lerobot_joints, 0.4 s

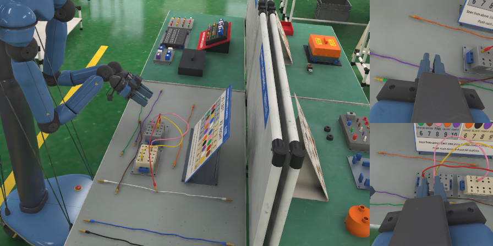R joints -44 3 124 -29 -83 20, 494 33 183, 78 8 -62, 20 -97 13, 16. L joints 8 -21 128 8 -53 -10, 481 249 98, 82 0 -58, 0 -100 0, 12. Torso joints 657. Base. Camera 805 -1577 1189, -6 83 -56, 99 11 6
{"right_j1.pos": -44.0, "right_j2.pos": 3.2, "right_j3.pos": 123.6, "right_j4.pos": -29.4, "right_j5.pos": -83.1, "right_j6.pos": 20.5, "right_grip.pos": 17, "left_j1.pos": 8.5, "left_j2.pos": -20.6, "left_j3.pos": 127.9, "left_j4.pos": 8.5, "left_j5.pos": -53.1, "left_j6.pos": -10.0, "left_grip.pos": 13, "t1.pos": 657.3, "forward.pos": 0.0, "left.pos": 0.0, "turn_left.pos": 0.0}

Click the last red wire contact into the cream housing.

{"right_j1.pos": -31.1, "right_j2.pos": 0.6, "right_j3.pos": 131.0, "right_j4.pos": -18.6, "right_j5.pos": -92.6, "right_j6.pos": -4.8, "right_grip.pos": 17, "left_j1.pos": 8.5, "left_j2.pos": -20.6, "left_j3.pos": 127.9, "left_j4.pos": 8.5, "left_j5.pos": -53.1, "left_j6.pos": -10.0, "left_grip.pos": 13, "t1.pos": 657.3, "forward.pos": 0.0, "left.pos": 0.2, "turn_left.pos": 0.0}
